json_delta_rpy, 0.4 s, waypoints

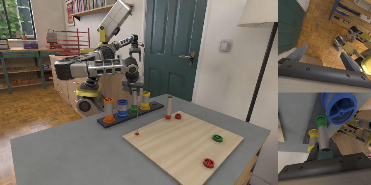R 229 -354 130, 15 51 -84, -96 28 -1, 35. L 298 296 226, 12 -13 -98, -74 -68 0, 110. Base. Camera 145 -1204 427, 12 94 -32, 99 -11 4

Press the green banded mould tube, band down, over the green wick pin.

{"right": {"position": {"x": -0.2, "y": -2.2, "z": -19.0}, "rotation": {"roll": -0.5, "pitch": 0.7, "yaw": -0.7}, "grip": 0.23}, "left": {"position": {"x": 1.0, "y": -1.7, "z": 0.5}, "rotation": {"roll": 0.0, "pitch": -0.2, "yaw": -0.3}}}
